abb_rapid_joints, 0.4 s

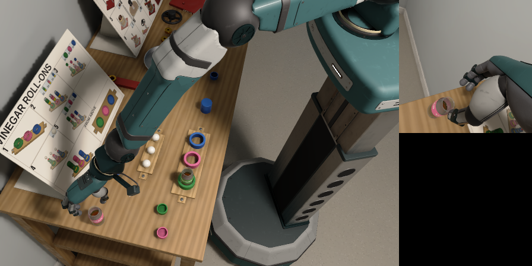R joints -12 87 62 -6 0, 714 149 124, 0 0 -100, 98 20 0, 49, tips 15 15 124, 24 79 126, 7 79 125. Torso joints 971. Base. Camera 577 514 987, -18 -52 -84, -97 22 8
MoveAbsJ [-11.6,86.7,61.9,-5.5,0.0], vmax, fine, tool0;
g_MoveTo 48.7;
Set_thumb [15.3,15.0,124.3];
Set_index [24.1,78.6,125.7];
Set_middle [6.7,78.7,125.4];
Set_torso [970.7];
Set_base [0.0,0.0,0.0];

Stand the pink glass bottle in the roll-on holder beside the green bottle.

MoveAbsJ [-11.4,94.3,53.2,-4.4,-0.1], vmax, fine, tool0;
g_MoveTo 48.9;
Set_thumb [15.5,14.9,124.3];
Set_index [24.0,78.4,125.7];
Set_middle [6.6,78.3,125.3];
Set_base [0.1,0.0,0.0];
